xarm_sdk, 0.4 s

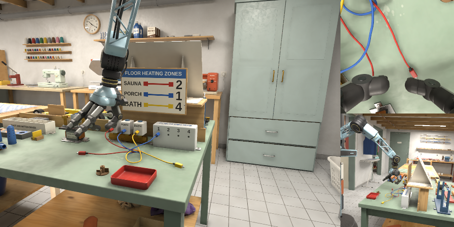R 719 242 106, -9 18 -98, -99 6 10, 22, tips 0 -24 158, 30 123 159, 0 21 160, -30 122 160. Camera 189 -426 334, 82 54 -20, 55 -84 1
arm.set_servo_cartesian([718.7, 242.1, 106.0, 174.2, 10.1, -94.3])
arm.set_gripper_position(120)
arm.move_thumb(0.0, -23.5, 157.7)
arm.move_index(30.3, 122.6, 158.9)
arm.move_middle(0.0, 21.4, 160.2)
arm.move_ring(-30.3, 121.6, 159.9)

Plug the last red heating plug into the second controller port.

arm.set_servo_cartesian([667.2, 300.7, 67.6, 178.0, 11.4, -62.1])
arm.set_gripper_position(118)
arm.move_thumb(0.0, -23.4, 157.7)
arm.move_index(30.3, 124.8, 156.8)
arm.move_middle(0.0, 21.1, 160.4)
arm.move_ring(-30.3, 125.1, 157.2)
